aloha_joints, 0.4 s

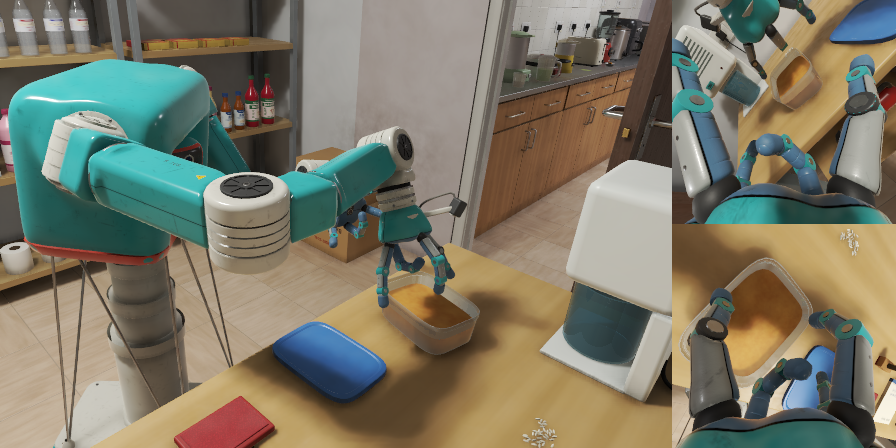R joints 79 57 -62 98 -118 103 18, 556 -314 88, 27 -38 -88, -82 -58 0, 126, tips 0 -73 123, 43 0 123, 0 71 123, 17 0 79. L joints 36 -4 -31 100 -152 49 -101, 500 -135 87, 51 -83 -23, -85 -52 -1, 122, tips 0 84 118, 99 0 106, 0 -51 123, 17 0 79. Torso joints 300. Camera 395 -970 504, 4 90 -43, 100 -2 4
[0.626, -0.063, -0.537, 1.746, -2.648, 0.848, -1.767, 0.97, 0.000, 0.084, 0.118, 0.099, 0.000, 0.106, 0.000, -0.051, 0.123, 0.017, 0.000, 0.079, 1.370, 0.987, -1.090, 1.714, -2.061, 1.802, 0.320, 1.00, 0.000, -0.073, 0.123, 0.043, 0.000, 0.123, 0.000, 0.071, 0.123, 0.017, 0.000, 0.079, 0.300]

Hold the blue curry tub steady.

[0.699, -0.110, -0.546, 1.580, -2.636, 0.758, -1.788, 0.96, 0.000, 0.084, 0.118, 0.099, 0.000, 0.106, 0.000, -0.051, 0.123, 0.017, 0.000, 0.079, 1.214, 1.327, -0.981, 2.012, -1.882, 1.681, 0.208, 1.00, 0.000, -0.073, 0.123, 0.043, 0.000, 0.123, 0.000, 0.072, 0.123, 0.017, 0.000, 0.080, 0.301]
